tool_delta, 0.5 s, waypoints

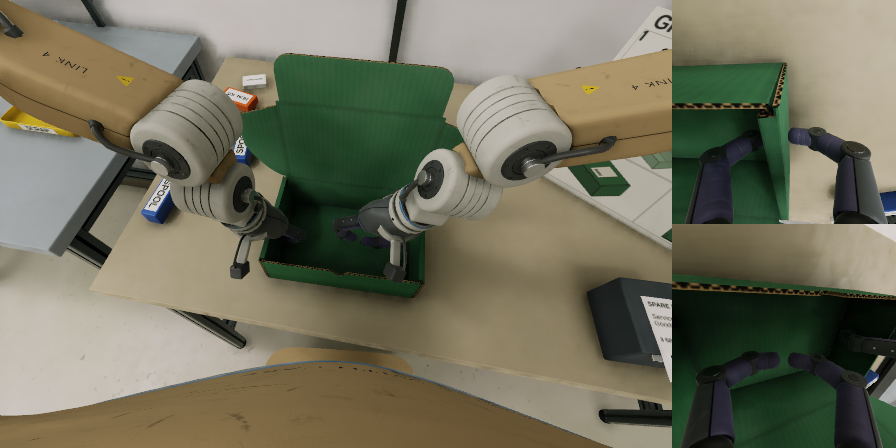R 34 478 243, -39 90 19, -91 -40 7, 7, tips 0 -12 130, 0 12 131. L -105 505 262, 11 96 24, -98 8 15, 7, tips 0 12 130, 0 -12 129. Base. Head 4 60. Camera 1328, 0 87 50, 100 0 0

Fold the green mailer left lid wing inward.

R513471534508501500498t500501500i500499500 L494498482500502500514t500508500i500492501 B500500500
